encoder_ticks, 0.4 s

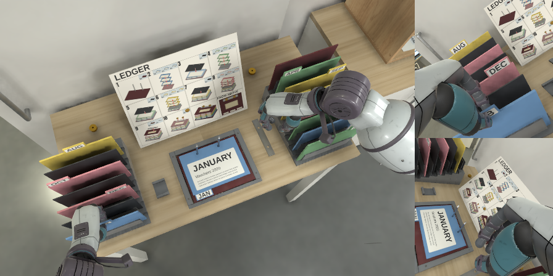R joints 106 44 -58 90 82 -77 -3, 834 -194 250, -1 -1 -100, 73 69 -2, 13, tips 21 41 153, 34 75 155, 9 75 154. L joints 89 67 -53 113 54 -70 43, 762 361 173, 13 0 -99, -99 0 -13, 0, tips 21 -47 154, 31 -67 153, 4 -67 153. Torso joints 425. Base. Camera 539 124 1114, 35 -13 -93, -36 -93 -1
3251,2553,1393,3067,2976,1170,2018,13,21,41,153,34,75,155,9,75,154,3061,2809,1448,3332,2659,1253,2543,0,21,-47,154,31,-67,153,4,-67,153,425,0,0,2048

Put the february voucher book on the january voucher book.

3251,2553,1393,3066,2976,1170,2018,13,21,41,154,33,74,155,9,74,155,3070,2807,1453,3330,2666,1243,2537,0,26,-78,141,30,-50,145,6,-56,148,425,0,0,2048
